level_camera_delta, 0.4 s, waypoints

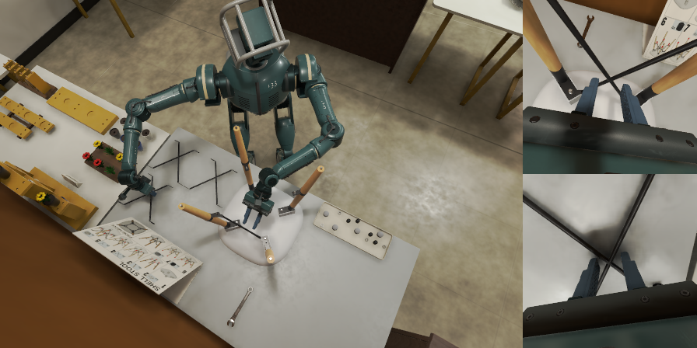R -614 1265 474, 4 100 5, -86 1 51, 34. L -110 1104 272, -38 64 -67, -87 0 50, 34. Base. Camera 2003, -5 91 40, 100 6 0

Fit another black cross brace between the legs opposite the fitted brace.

R500504500 B500500500
